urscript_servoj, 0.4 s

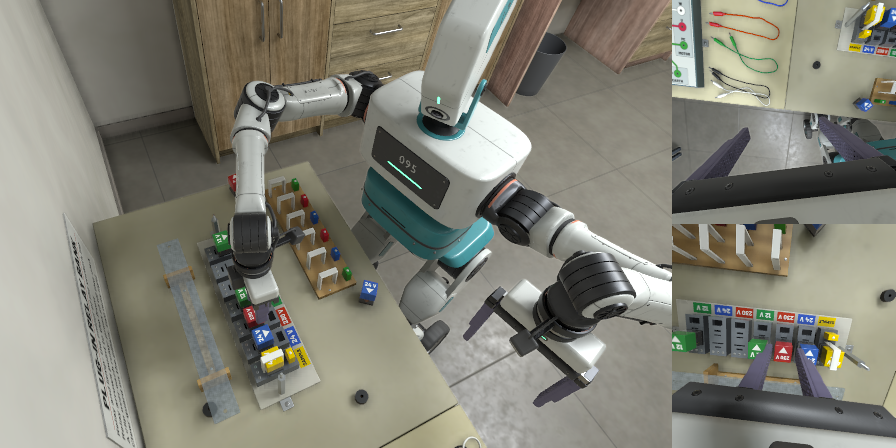R joints 108 4 -104 62 -68 88 -108, 535 -12 110, 0 0 -100, 30 95 0, 44. L joints 160 69 -124 103 -60 116 -146, 335 390 278, 0 0 -100, 0 -100 0, 128. Torso joints 217. Base. Camera 753 350 952, -46 -40 -80, -74 67 10
servoj([1.8843, 0.0762, -1.8164, 1.0790, -1.1945, 1.5343, -1.8838]) # right
rq_move(168) # right
servoj([2.7851, 1.2006, -2.1674, 1.7979, -1.0478, 2.0221, -2.5490]) # left
rq_move(0) # left
set_torso([0.217])
set_base([0.000, 0.000, 0.0000])

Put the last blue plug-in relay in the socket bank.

servoj([2.0152, 0.0887, -1.8556, 1.3370, -1.0847, 1.4617, -1.0841]) # right
rq_move(156) # right
servoj([2.7843, 1.2010, -2.1677, 1.7988, -1.0483, 2.0212, -2.5487]) # left
set_base([0.000, 0.000, -0.0002])
